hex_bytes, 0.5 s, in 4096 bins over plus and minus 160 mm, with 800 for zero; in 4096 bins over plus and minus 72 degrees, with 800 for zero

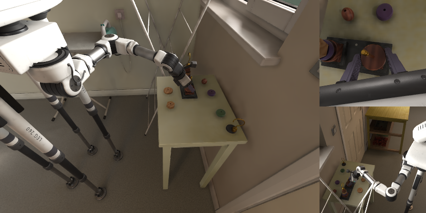R 161 523 648, 54 81 21, 36 0 -93, 54. Base. Camera 580, -1 73 69, 100 2 0

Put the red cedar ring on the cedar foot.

7C87FF8528087FC80654C800800800
